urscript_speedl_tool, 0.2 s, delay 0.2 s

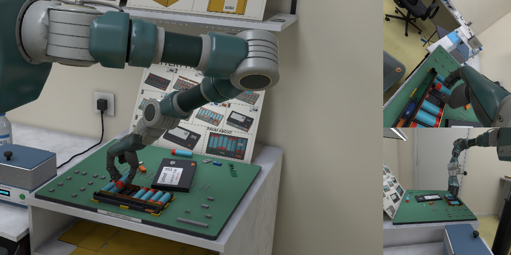R -148 615 1279, 4 99 12, -93 -1 36, 13, tips 15 33 124, 23 61 125, 6 61 125, -10 42 56, -22 42 51. Base. Camera 677, 2 34 94, 100 -4 0

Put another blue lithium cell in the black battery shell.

speedl(in_tool([0.004, 0.002, 0.001, 0.00, 0.00, 0.00]), a=5)
rq_move(255)
set_thumb([0.000, 0.000, 0.000])
set_index([0.000, 0.000, 0.000])
set_middle([0.000, 0.000, 0.000])
set_ring([0.000, 0.000, 0.000])
set_little([0.000, 0.000, 0.000])
set_base([0.000, 0.000, 0.00])
